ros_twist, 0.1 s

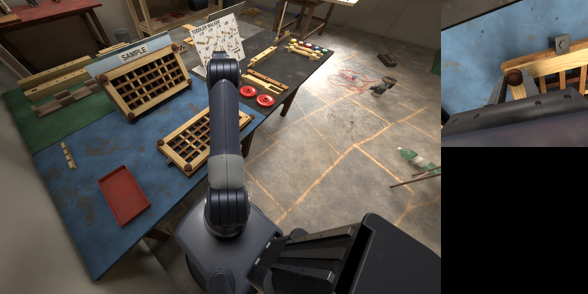R 513 -442 59, 0 0 -100, -100 -3 0, 33. Base. Head -46 56. Camera -9 100 664, 39 -41 -83, -72 -69 0

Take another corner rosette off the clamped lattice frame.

twist: {linear: {x: 0.014, y: 0.077, z: 0.098}, angular: {x: 0.00, y: 0.00, z: 0.00}}
gripper: {position: 0.020}
cmd_vel: {linear: {x: 0.000, y: 0.000}, angular: {z: 0.00}}
head: {pan: 0.00, tilt: 0.00}
